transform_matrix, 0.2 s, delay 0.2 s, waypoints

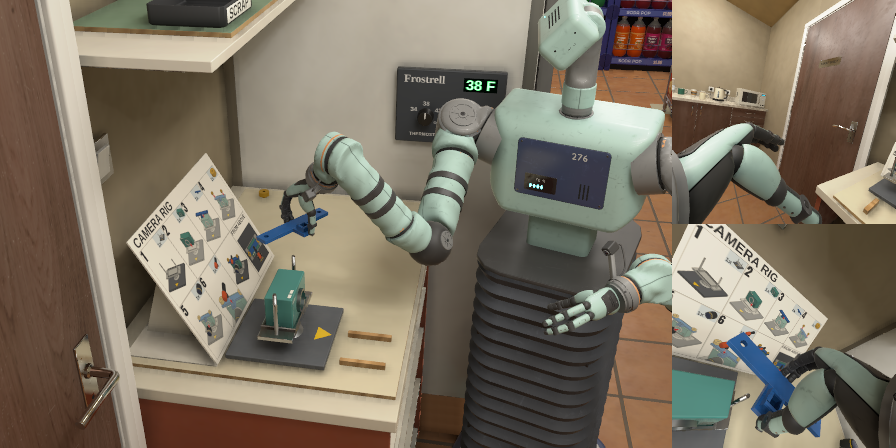R 436 -424 233, -1 -2 -100, -26 -96 2, 54, tips 13 6 105, 17 73 105, 3 73 105. L 434 88 182, 26 -86 -45, -95 -16 -25, 81, tips 13 10 103, 18 -89 104, 3 -89 105. Base. Camera 1554 294 952, -76 -43 -48, -49 87 -1
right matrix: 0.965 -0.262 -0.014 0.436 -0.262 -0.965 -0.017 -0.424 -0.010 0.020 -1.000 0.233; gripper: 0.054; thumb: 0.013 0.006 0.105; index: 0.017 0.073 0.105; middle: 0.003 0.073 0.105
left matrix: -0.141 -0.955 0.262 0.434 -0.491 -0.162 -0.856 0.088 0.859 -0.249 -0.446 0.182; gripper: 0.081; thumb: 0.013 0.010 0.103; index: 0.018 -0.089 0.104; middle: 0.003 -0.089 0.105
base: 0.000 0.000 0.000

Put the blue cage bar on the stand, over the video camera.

right matrix: 0.981 0.196 -0.004 0.493 0.196 -0.980 -0.011 -0.399 -0.006 0.010 -1.000 0.215; gripper: 0.040; thumb: 0.015 0.037 0.098; index: 0.018 0.052 0.102; middle: 0.004 0.062 0.104
left matrix: -0.142 -0.954 0.263 0.434 -0.491 -0.162 -0.856 0.088 0.859 -0.251 -0.446 0.183
